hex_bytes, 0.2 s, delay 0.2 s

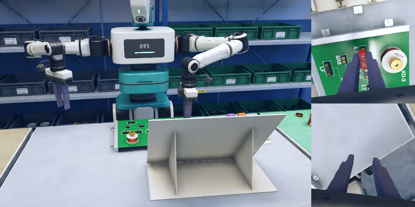R -418 465 1062, 0 100 0, -81 0 58, 40. L 142 534 1044, 0 100 0, 13 0 -99, 15. Base. Camera 1423, 0 40 92, 100 0 0

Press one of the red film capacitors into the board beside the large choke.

800800800800800800AF9806803849800800800FFF800800800
